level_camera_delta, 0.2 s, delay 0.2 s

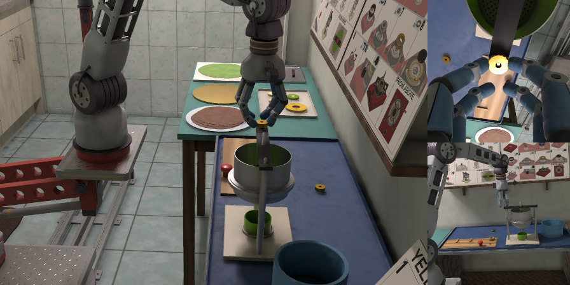R 110 430 1058, 0 100 1, -98 0 -20, 21, tips 18 -18 147, 18 18 147, -18 13 145, -18 -13 145. Camera 675, 1 42 91, 100 -2 0

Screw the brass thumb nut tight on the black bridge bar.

R511500498500575501484t500508497i500491497m500496499r500504499
